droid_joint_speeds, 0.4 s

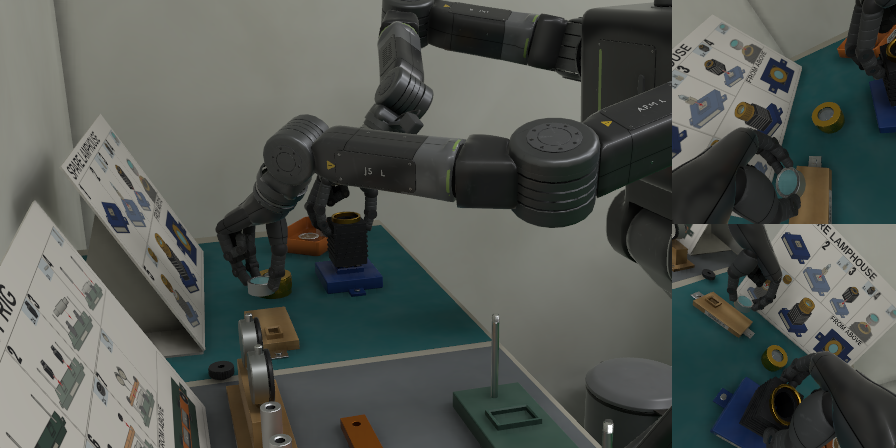R joints 107 36 -115 115 -126 66 -88, 484 -115 94, 0 0 -100, 100 0 0, 50, tips 15 13 124, 24 78 125, 7 78 125, -10 43 56, -22 42 51. L joints 77 15 -70 54 82 -59 -22, 638 30 75, 0 0 -100, -58 82 0, 31, tips 14 -23 124, 24 -68 125, 6 -70 125, -10 -42 56, -22 -42 51. Torso joints 302. Base. Camera 746 1104 471, -19 -94 -29, -98 21 -4

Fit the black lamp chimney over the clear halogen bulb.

[-0.05, -0.02, -0.02, -0.01, -0.09, 0.00, 0.05, 0.63, 0.000, 0.000, 0.000, 0.000, 0.000, 0.000, 0.000, 0.000, 0.000, 0.000, 0.000, 0.000, 0.000, 0.000, 0.000, 0.00, 0.00, 0.00, 0.00, 0.00, 0.00, 0.00, 0.83, 0.000, 0.000, 0.000, 0.000, 0.000, 0.000, 0.000, 0.000, 0.000, 0.000, 0.000, 0.000, 0.000, 0.000, 0.000, 0.000, 0.000, 0.000, 0.000]
